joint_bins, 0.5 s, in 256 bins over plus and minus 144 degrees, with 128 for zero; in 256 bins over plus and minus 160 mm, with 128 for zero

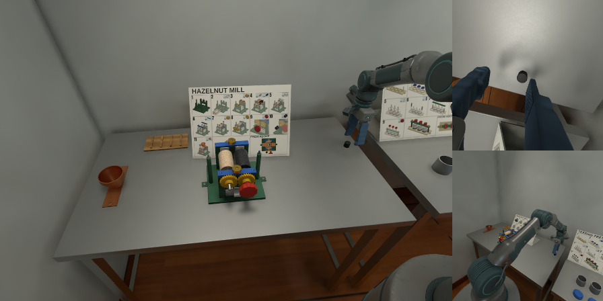R joints 9 58 64 0 58 81, 726 -111 62, -1 1 -100, 100 -1 -1, 66. Torso joints 192. Base. Camera -33 505 713, 74 -6 -67, -10 -99 -2

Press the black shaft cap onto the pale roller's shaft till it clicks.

128 128 128 128 128 128 187 128 128 128 128
